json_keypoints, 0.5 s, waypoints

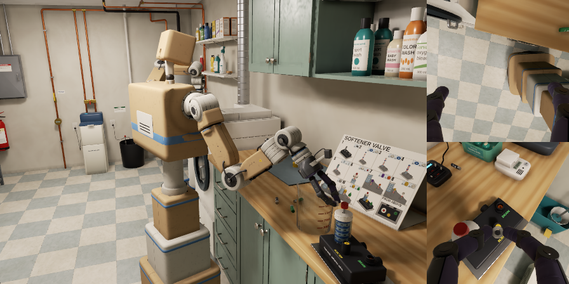R 174 -778 213, 20 -65 -73, -96 -29 0, 12, tips 0 -15 147, 0 14 147. L 365 368 275, 0 0 -100, 0 -100 0, 126, tips 0 75 146, 0 -74 147. Base. Camera -599 -1338 642, 51 82 -26, 85 -53 -2
{"right": {"points": [150.4, -699.8, 301.3, 189.4, -773.3, 213.5, 159.1, -782.6, 213.5], "thumb": [0.0, -14.6, 146.6], "index": [0.0, 13.7, 146.7]}, "left": {"points": [365.5, 367.8, 395.4, 365.3, 294.8, 275.4, 365.4, 440.9, 275.4], "thumb": [0.0, 74.6, 146.0], "index": [0.0, -74.0, 146.6]}, "base": [0.0, 0.0, 0.000]}

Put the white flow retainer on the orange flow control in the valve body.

{"right": {"points": [167.9, -794.0, 242.1, 196.6, -856.8, 143.5, 177.4, -862.4, 143.5], "thumb": [0.0, -7.5, 143.5], "index": [0.0, 1.6, 141.6]}, "left": {"points": [365.7, 366.8, 395.6, 365.4, 293.8, 275.6, 365.5, 439.9, 275.7]}}
